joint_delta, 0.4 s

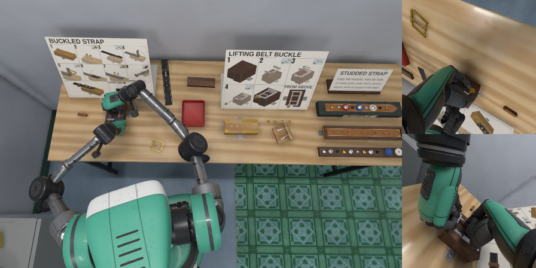R joints 86 1 -53 51 93 -72 -53, 601 136 65, -1 25 -97, -3 97 25, 0, tips 21 44 80, 17 50 125, 6 43 74, -10 40 66, -22 39 60. L joints 74 41 -57 116 49 -95 -67, 558 156 50, 71 47 -52, 11 65 75, 3, tips 15 -33 124, 16 -59 125, 6 -43 72, -10 -40 64, -21 -39 58. Torso joints 168. Base. Camera 121 -187 1149, 28 -5 -96, -16 -99 1

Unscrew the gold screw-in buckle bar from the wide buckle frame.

R500499500495500500497500t500500500i499504501m500500501r500500500l500499500 L367598684480747706463497t502487496i502511496m500500497r500499497l500499498 B500500500
